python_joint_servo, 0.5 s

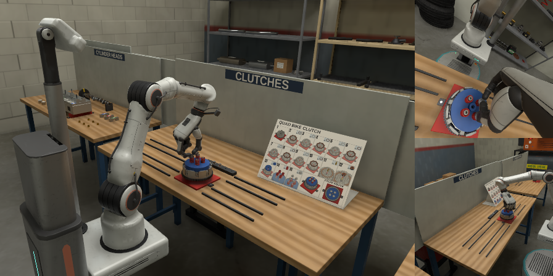R joints -18 19 87 -30 121 165, 507 162 121, 18 -4 -98, -97 16 -18, 0, tips 24 52 154, 26 81 157, 9 64 89, -15 61 79, -31 60 72. Torso joints 389. Base. Camera -380 -932 755, 62 69 -36, 75 -66 2
arm.servo_j([-0.310, 0.340, 1.514, -0.521, 2.107, 2.879])
arm.gripper.move(0.000)
arm.move_thumb(0.024, 0.052, 0.154)
arm.move_index(0.026, 0.081, 0.157)
arm.move_middle(0.009, 0.064, 0.089)
arm.move_ring(-0.015, 0.061, 0.079)
arm.move_little(-0.031, 0.060, 0.072)
torso.move(0.389)
base.move(0.000, 0.000, 0.000)

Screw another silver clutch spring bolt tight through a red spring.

arm.servo_j([-0.450, 0.283, 1.588, -0.883, 2.104, 2.055])
arm.gripper.move(0.008)
arm.move_thumb(0.024, 0.046, 0.154)
arm.move_index(0.025, 0.088, 0.157)
arm.move_middle(0.009, 0.062, 0.096)
arm.move_ring(-0.014, 0.058, 0.083)
arm.move_little(-0.031, 0.058, 0.076)
